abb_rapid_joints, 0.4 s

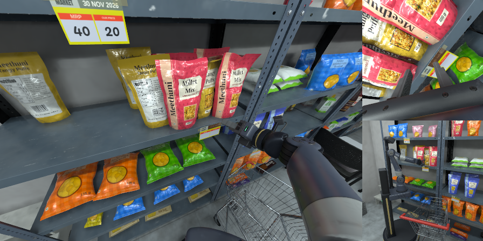R joints 18 -10 115 79 57 -54, 434 74 1299, 71 63 -29, 33 -68 -66, 48. Torso joints 574. Base. Head 13 38. Camera 24 174 1613, 77 18 -61, 23 -97 0
MoveAbsJ [17.6,-9.6,115.0,79.4,56.6,-53.9], vmax, fine, tool0;
g_MoveTo 47.7;
Set_torso [574.4];
Set_base [0.0,0.0,0.0];
Set_head [13.5,37.6];

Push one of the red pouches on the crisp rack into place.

MoveAbsJ [22.3,-4.5,115.4,91.9,53.0,-43.8], vmax, fine, tool0;
g_MoveTo 41.7;
Set_base [-0.1,0.0,0.0];
Set_head [13.3,37.6];
